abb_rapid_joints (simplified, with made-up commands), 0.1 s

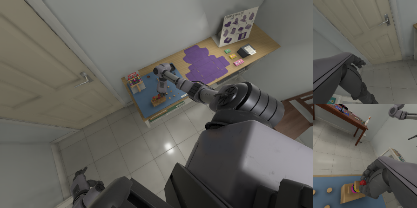R joints 9 27 66 57 -100 -125, 336 -412 984, 0 -1 -100, -41 91 -1, 11, tips 15 33 124, 22 59 125, 5 59 124, -11 40 62, -27 37 56. L joints -14 6 128 4 -77 4, 390 290 1165, 0 0 -100, -100 0 0, 96, tips 15 12 123, 26 -105 124, 5 -106 125, -16 -106 122, -40 -102 103. Torso joints 776. Base. Camera 187 -45 1861, 16 -27 -95, -86 -51 0
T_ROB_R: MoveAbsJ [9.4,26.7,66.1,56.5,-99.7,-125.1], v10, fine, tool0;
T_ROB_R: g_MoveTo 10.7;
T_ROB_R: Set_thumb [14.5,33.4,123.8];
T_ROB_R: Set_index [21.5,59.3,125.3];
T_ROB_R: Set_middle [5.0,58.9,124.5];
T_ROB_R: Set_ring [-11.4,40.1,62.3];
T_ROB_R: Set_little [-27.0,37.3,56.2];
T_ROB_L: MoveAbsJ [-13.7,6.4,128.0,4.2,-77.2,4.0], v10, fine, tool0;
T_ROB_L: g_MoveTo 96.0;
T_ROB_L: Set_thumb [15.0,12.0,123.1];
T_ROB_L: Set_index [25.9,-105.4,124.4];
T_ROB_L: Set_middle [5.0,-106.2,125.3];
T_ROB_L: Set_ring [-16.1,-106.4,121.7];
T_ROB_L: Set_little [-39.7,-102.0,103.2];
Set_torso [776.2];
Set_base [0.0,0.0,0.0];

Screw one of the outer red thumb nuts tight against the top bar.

T_ROB_R: MoveAbsJ [-0.4,32.7,75.6,70.5,-82.5,-101.0], v600, fine, tool0;
T_ROB_R: g_MoveTo 0.0;
T_ROB_R: Set_thumb [16.5,49.4,118.8];
T_ROB_R: Set_index [20.5,50.3,122.3];
T_ROB_R: Set_middle [5.0,52.9,122.5];
T_ROB_R: Set_ring [-11.4,40.1,59.3];
T_ROB_R: Set_little [-27.0,37.3,54.2];
T_ROB_L: MoveAbsJ [-13.7,6.3,128.0,4.1,-77.1,4.0], v10, fine, tool0;
Set_base [-0.1,-0.2,0.0];
